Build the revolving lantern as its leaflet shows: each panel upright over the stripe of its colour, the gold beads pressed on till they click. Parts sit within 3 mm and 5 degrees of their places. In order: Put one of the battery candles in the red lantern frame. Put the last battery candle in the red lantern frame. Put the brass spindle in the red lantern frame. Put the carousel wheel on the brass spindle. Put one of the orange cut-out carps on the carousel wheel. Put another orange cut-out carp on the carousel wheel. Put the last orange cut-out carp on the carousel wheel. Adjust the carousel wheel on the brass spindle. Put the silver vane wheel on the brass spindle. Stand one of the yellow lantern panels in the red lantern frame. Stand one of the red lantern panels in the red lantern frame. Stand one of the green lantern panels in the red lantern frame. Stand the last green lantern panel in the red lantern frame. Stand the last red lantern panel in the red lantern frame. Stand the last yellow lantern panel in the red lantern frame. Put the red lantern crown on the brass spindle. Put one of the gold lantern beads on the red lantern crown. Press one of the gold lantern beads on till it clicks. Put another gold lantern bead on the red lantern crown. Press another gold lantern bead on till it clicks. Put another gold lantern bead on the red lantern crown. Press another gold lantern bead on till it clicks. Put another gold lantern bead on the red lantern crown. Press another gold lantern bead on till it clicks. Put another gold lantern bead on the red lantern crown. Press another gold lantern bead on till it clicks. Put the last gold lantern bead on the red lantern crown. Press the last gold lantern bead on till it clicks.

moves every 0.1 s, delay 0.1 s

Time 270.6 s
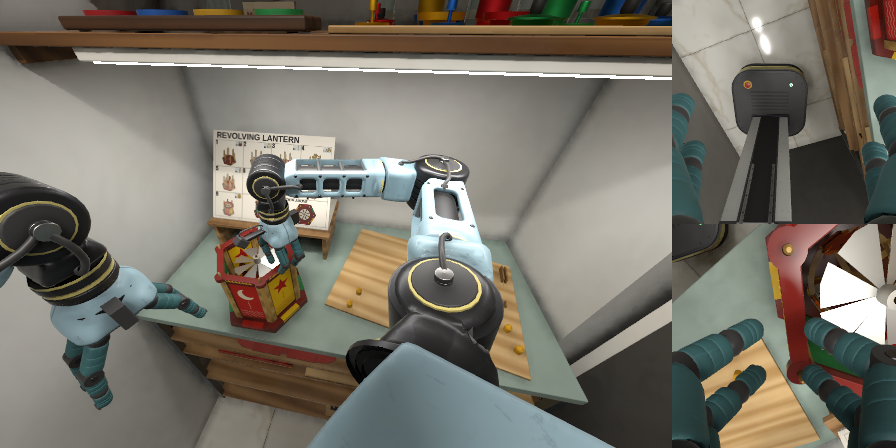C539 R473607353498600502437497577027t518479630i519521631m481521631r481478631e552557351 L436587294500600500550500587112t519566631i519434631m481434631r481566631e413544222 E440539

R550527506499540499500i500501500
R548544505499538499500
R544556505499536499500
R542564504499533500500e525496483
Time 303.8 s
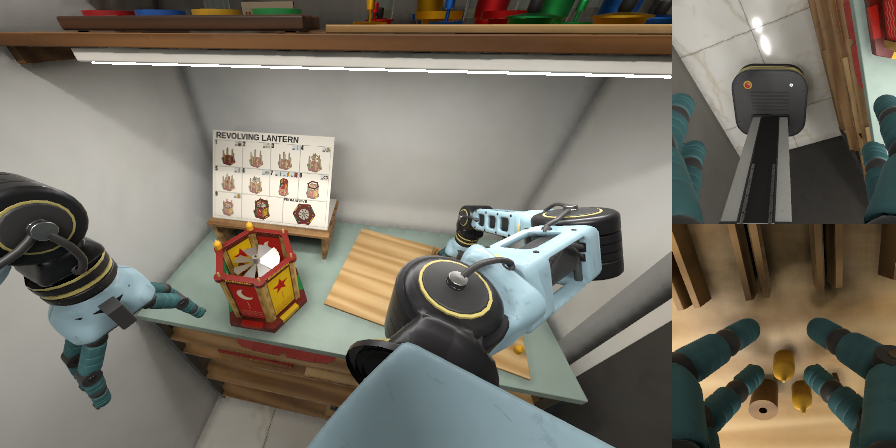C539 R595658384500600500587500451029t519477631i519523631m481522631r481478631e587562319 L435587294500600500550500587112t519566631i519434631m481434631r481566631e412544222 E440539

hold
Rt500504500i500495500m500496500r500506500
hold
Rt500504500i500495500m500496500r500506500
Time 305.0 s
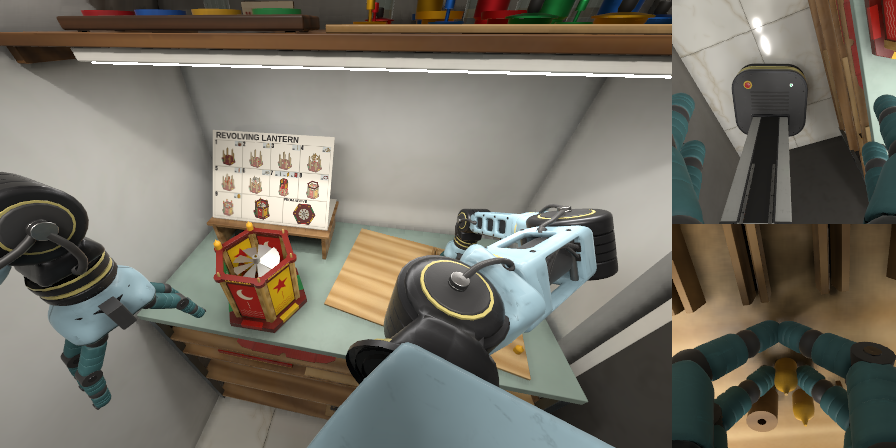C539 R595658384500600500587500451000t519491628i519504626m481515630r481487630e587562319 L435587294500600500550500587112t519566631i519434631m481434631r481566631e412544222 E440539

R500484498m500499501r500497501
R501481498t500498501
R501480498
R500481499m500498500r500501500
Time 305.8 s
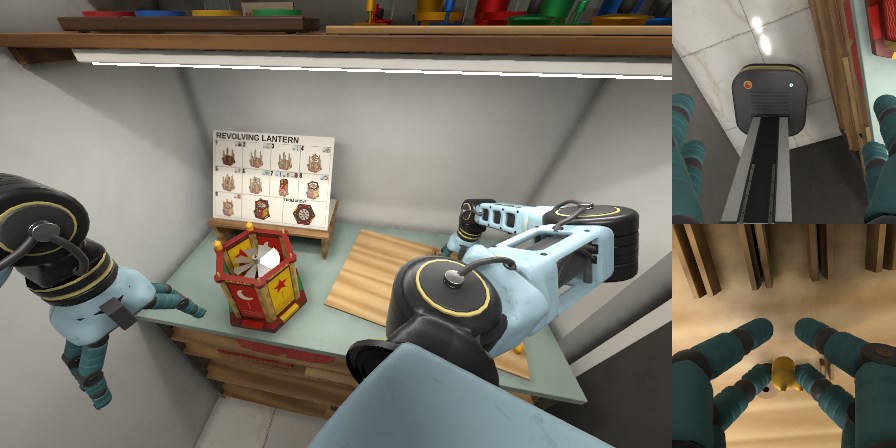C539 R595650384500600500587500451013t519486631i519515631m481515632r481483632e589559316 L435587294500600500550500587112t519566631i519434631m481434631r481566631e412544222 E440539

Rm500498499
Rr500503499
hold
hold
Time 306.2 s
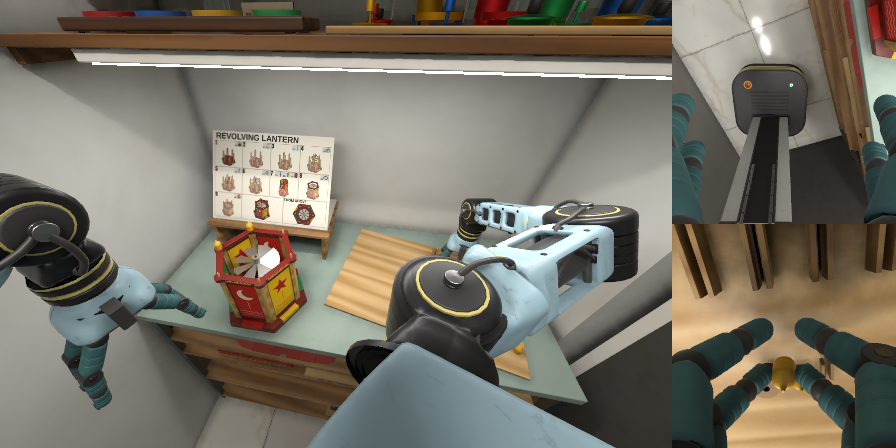C539 R595650384500600500587500451013t519486631i519515631m481515632r481484632e589559316 L435587294500600500550500587112t519566631i519434631m481434631r481566631e412544222 E440539

R491496499500499500500r500503499
R480492499m500497499
R463486500500498500500r500503498
R449481500500497500500r500504498e499488502
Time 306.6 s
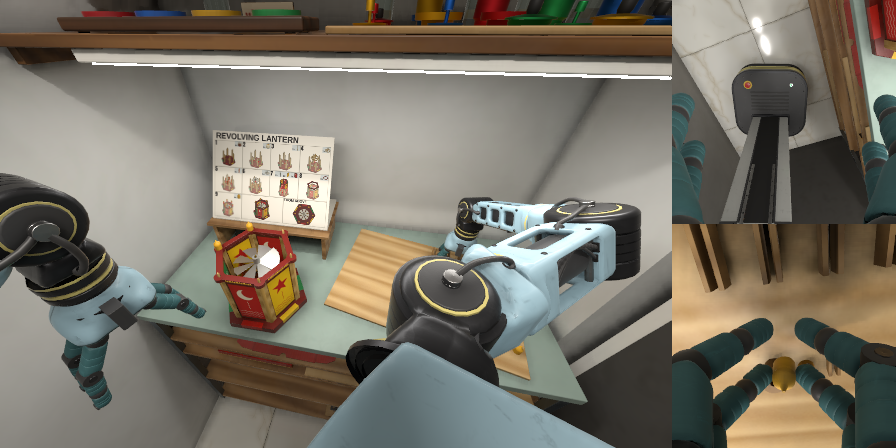C539 R590649384500600500587500452013t519486631i519515631m481515632r481484632e589557316 L435587294500600500550500587112t519566631i519434631m481434631r481566631e412544222 E440539

R438477501500496501500m500497498
R432474501500496501500
R429473501500496501500
R428473501e492492514
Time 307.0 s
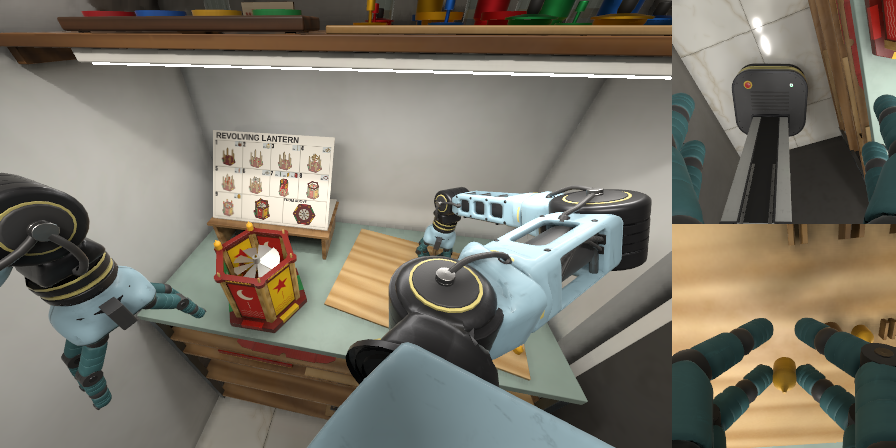C539 R570641385500600501589500455013t519486631i519515631m481516631r481485631e588552318 L435587294500600500550500587112t519566631i519434631m481434631r481566631e412544222 E440539

R428473501500497501500m500496499e491497516
R428474501500496501500e489500519
R428473502501496501500e486503523
R427473502501496501500
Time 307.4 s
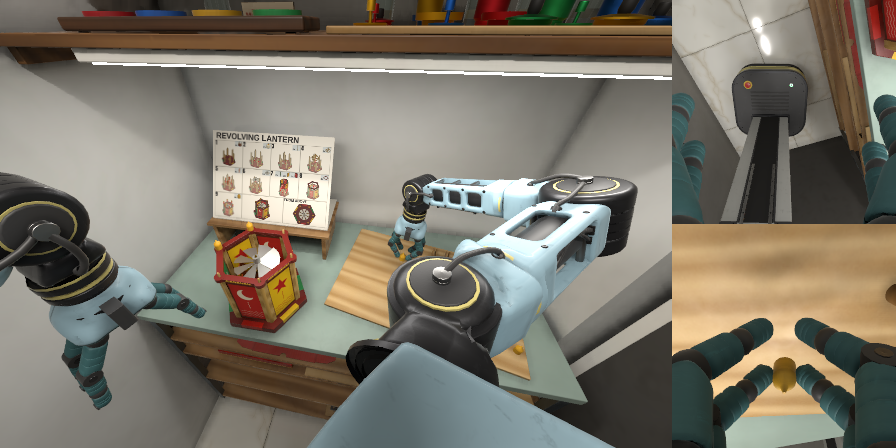C539 R548633386500600501591500459013t519486631i519515631m481515631r481485631e585551323 L436587294500600500550500587112t519566631i519434631m481434631r481566631e412544222 E440539

R427473501500496501500r500504499
R427473501500496501500
R428473501
R428473501500497501500m500495499
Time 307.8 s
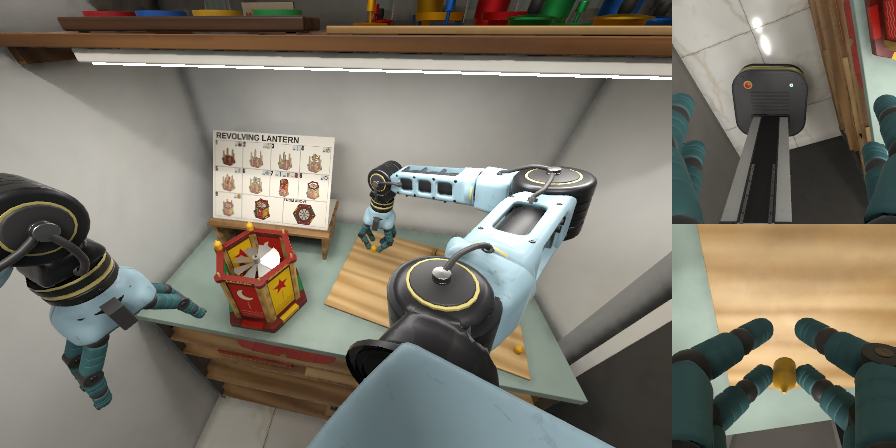C539 R525625387500600501593501462013t519486631i519515631m481515631r481485631e578552332 L436587294500600500550500587112t519566631i519434631m481434631r481566631e412544222 E440539

R428474501500496501500
R427474501501496501500
R427473501501496500500
R427473501501496500500
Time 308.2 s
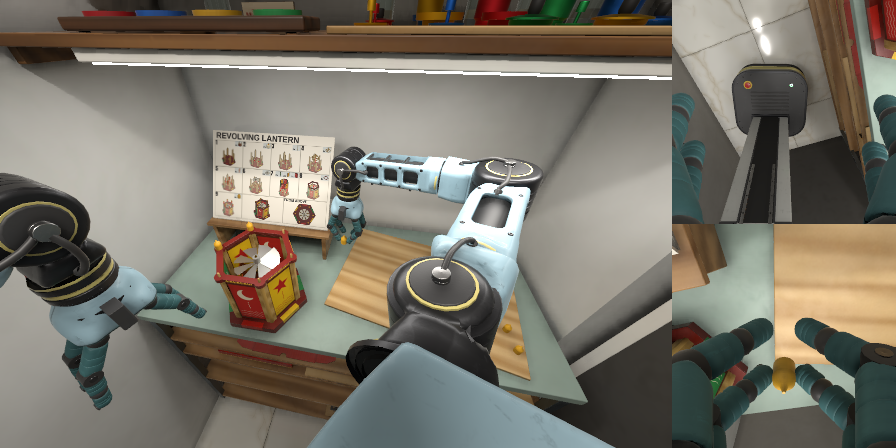C539 R503617387499600502594501466013t519486631i519515631m481515631r481485631e566555343 L436587294500600500550500587112t519566631i519434631m481434631r481566631e412544222 E440539

R428473501
R428473500501497501500
R431474500501497501500r500505499
R437477500501496501500e443501517 Le501499501
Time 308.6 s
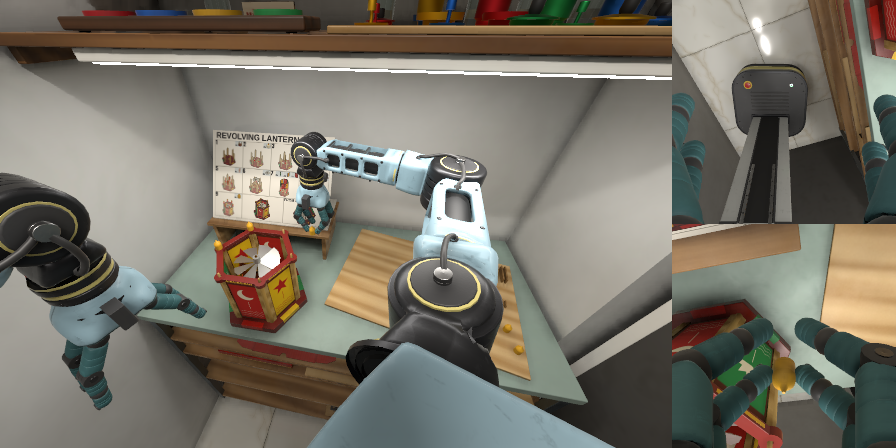C539 R481609388499600502595501469013t519486631i519515631m481515631r481485631e549557352 L436587294500600500550500587112t519566631i519434631m481434631r481566631e413544222 E440539

R449486500
R462495499
R477500499
hold
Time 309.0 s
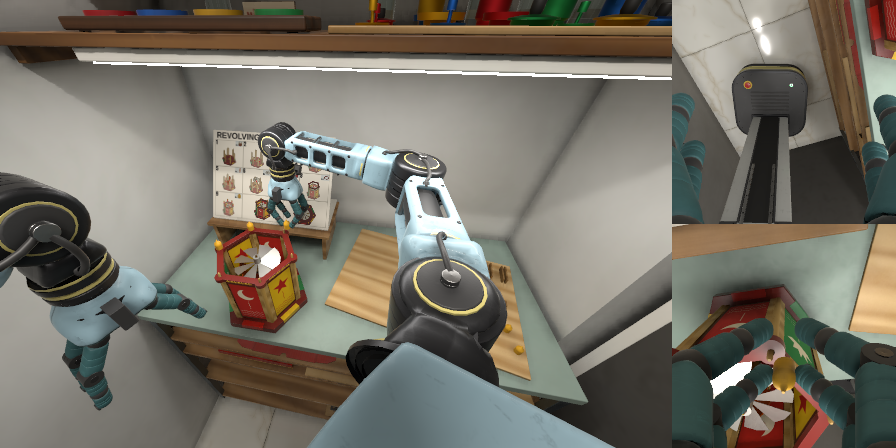C539 R467606388499600502596501472013t519486631i519515631m481515631r481485631e537557355 L436587294500600500550500587112t519566631i519434631m481434631r481566631e413544222 E440539

R496500499
hold
hold
hold
R500502499
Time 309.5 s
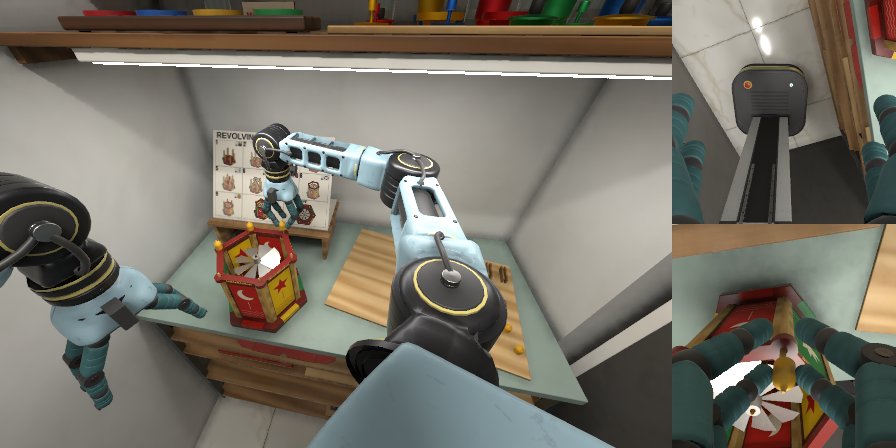C539 R465606389499600502596502472013t519486631i519515631m481515631r481485631e535557355 L436587294500600500550500587112t519566631i519434631m481434631r481566631e413544222 E440539

R500505500499499501500r500506498
R500508500
R500509500m500495499
R501509499
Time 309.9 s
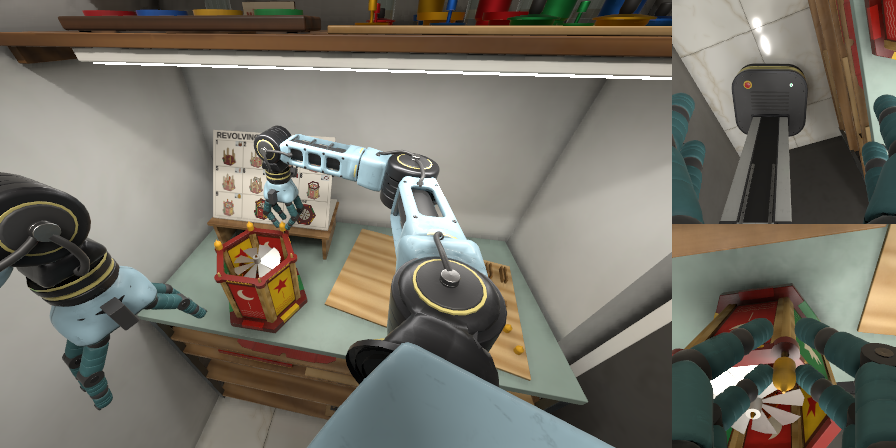C539 R465608389498600501596502472013t519486631i519515631m481515631r481485631e535558355 L436587294500600500550500587112t519566631i519434631m481434631r481566631e413544222 E440539

R501508499t500495500i500505500m500500499r500500498
R501506499m500501499
Rr500499498
Rm500501499r500499499
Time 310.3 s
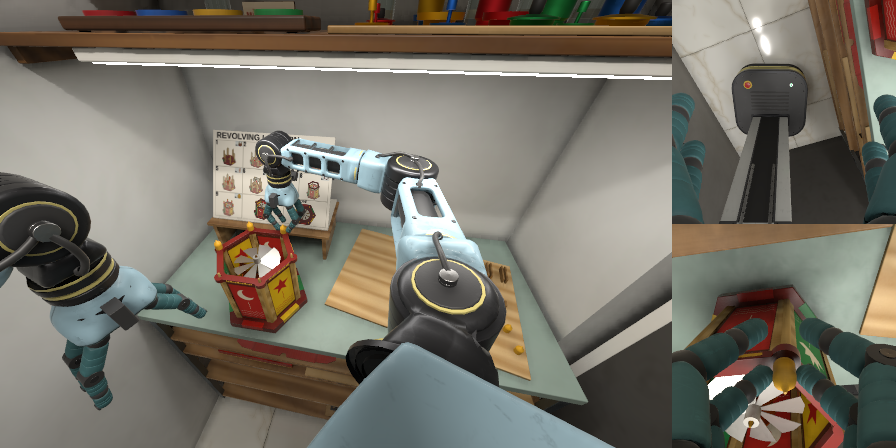C539 R465611389498600501596502473022t519481631i519519631m481517631r481484630e536558355 L436587294500600500550500587112t519566631i519434631m481434631r481566631e413544222 E440539

R500498498m500502499r500498500
R500490498500500499500m500502500r500497501
R500483498499500498500t500505500i500495500m500497501r500502501
R500484498m500497501r500502501
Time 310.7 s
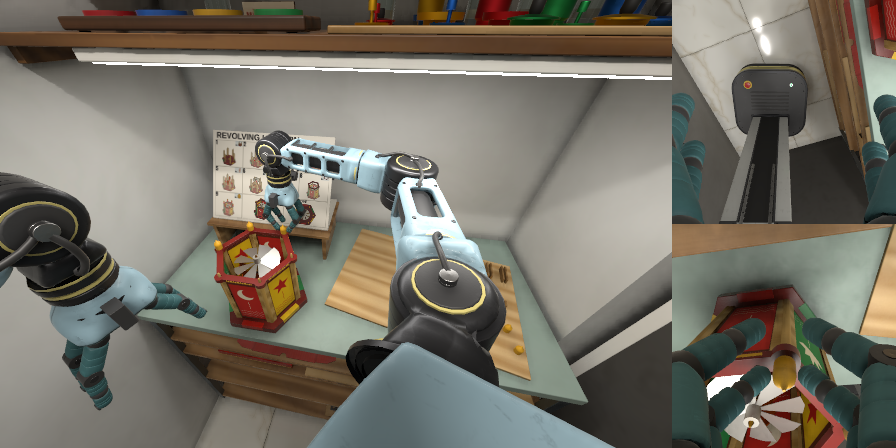C539 R465609389499600501596501472021t519482631i519519631m481518631r481482630e535558355 L436587294500600500550500587112t519566631i519434631m481434631r481566631e413544222 E440539

Rt500505500i500495500m500496501r500503501
R500495498t500505500i500495500m500495500r500504501
Rt500505500i500495500m500495500r500504500
Ri500495500r500505500
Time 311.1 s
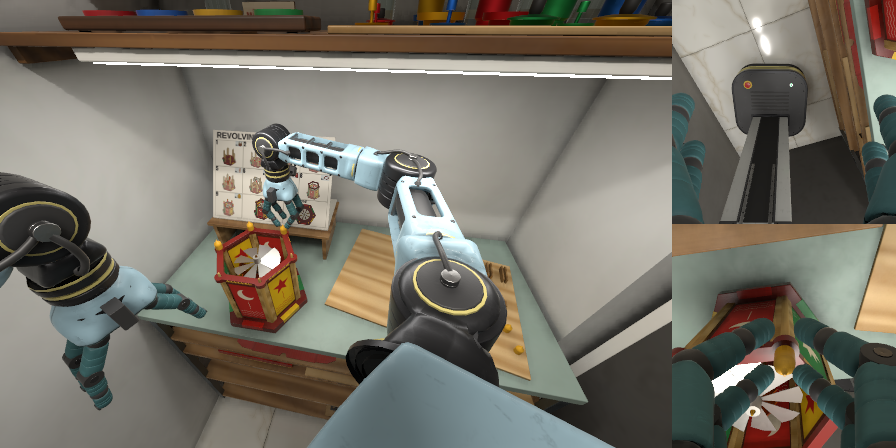C539 R465607389500600500596500472008t519488631i519513631m481512631r481487631e534558355 L436587294500600500550500587112t519566631i519434631m481434631r481566631e413544222 E440539

Rt500503498i500495498m500495498r500505498
Rt500508497i500489495m500488495r500512495
R501500499t500500501i500499500m500499500r500501500
R501503499t500498501
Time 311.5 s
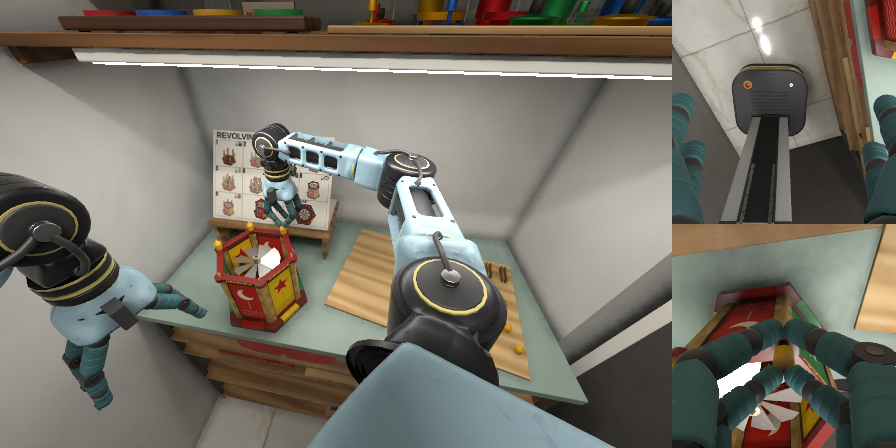C539 R465607389500600500596500472000t519493630i519507629m481507630r481492629e534558355 L436587294500600500550500587112t519566631i519434631m481434631r481566631e413544222 E440539

R501507499i500503502m500503502r500498502
R501511499t500499500m500502501
R501513498m500502501
R501515498
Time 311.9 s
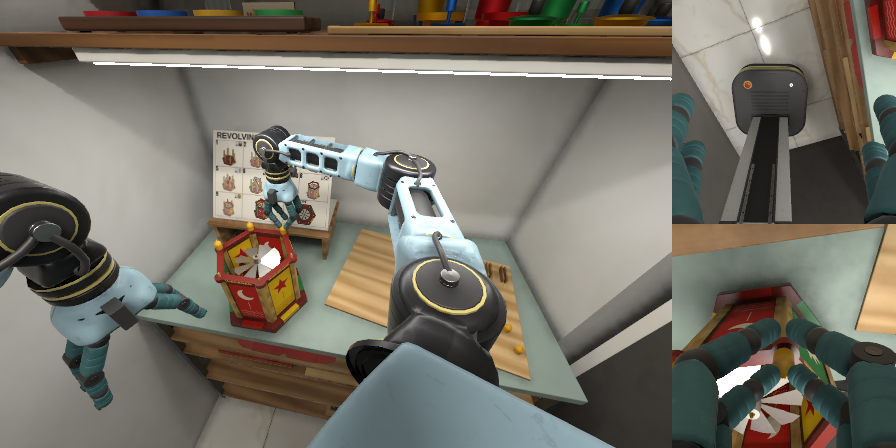C539 R465608389499600500596501472003t519490631i519509631m481511631r481489631e534558355 L436587294500600500550500587112t519566631i519434631m481434631r481566631e413544222 E440539

R501518499
Rm500499500
R500515500
R500505500m500499501
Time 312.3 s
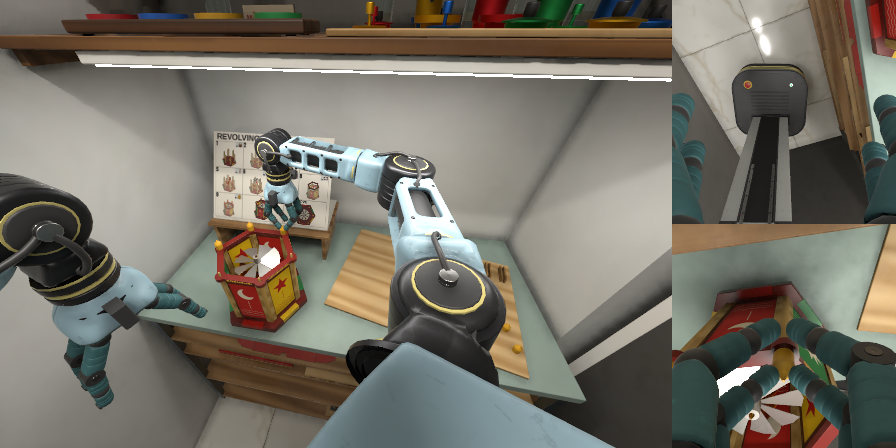C539 R465609390498600500596502472003t519490631i519509631m481511630r481489630e533559356 L436587295500600500550500587112t519566631i519434631m481434631r481566631e412544224 E440539

R500496500t500493500i500507500m500506501r500494502
R501494500t500490500i500510500m500510501r500490502
Rm500512501r500488502
Rr500492500
